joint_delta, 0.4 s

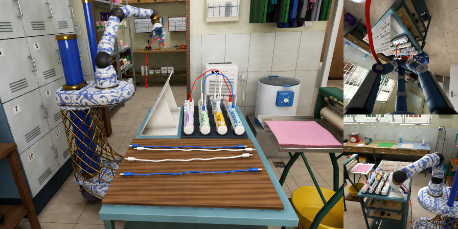R joints -77 31 -31 70 -24 101 20, 406 282 1212, 29 -62 -73, 90 44 -2, 0, tips 0 -8 148, 5 4 147, -8 7 148. Torso joints 562. Base. Camera 655 -1490 1345, -10 92 -37, 99 9 -4

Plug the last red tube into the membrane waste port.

R500500500500500500500499t500507497i493496496m508493495 B499509496
